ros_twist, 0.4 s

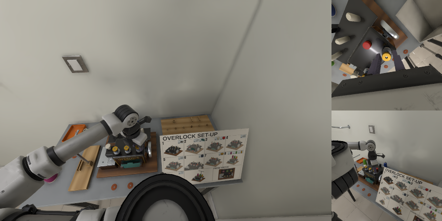R 516 131 185, 0 -1 -100, -51 -86 1, 32. Base. Camera 250 -1 714, 69 -1 -72, -1 -100 0

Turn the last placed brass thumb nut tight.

twist: {linear: {x: 0.000, y: 0.000, z: 0.000}, angular: {x: 0.00, y: 0.00, z: 2.13}}
gripper: {position: 0.032}
cmd_vel: {linear: {x: 0.000, y: 0.000}, angular: {z: 0.000}}
